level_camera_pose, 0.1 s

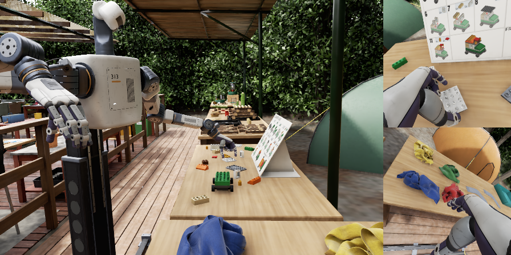R -278 112 632, 0 100 0, 88 0 -48, 96, tips 15 -12 123, 21 106 124, 4 106 125, -13 107 122, -28 104 102. L 209 434 1701, 12 93 -34, -93 -1 -36, 46, tips 15 -5 124, 15 -89 126, 7 -44 74, -10 -40 66, -21 -39 60. Base. Camera 468, -1 15 99, 100 4 0
R431528408500600500588500452096t500500500i500500500m500500500r500500500l500500500 L552609675512593466407499464046t500500500i500500500m500500500r500500500l500500500 B500500500

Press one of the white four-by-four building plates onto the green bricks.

R430528408 L552613675512593466407499464015t501472497i502527497m500500497r500500497l500500497
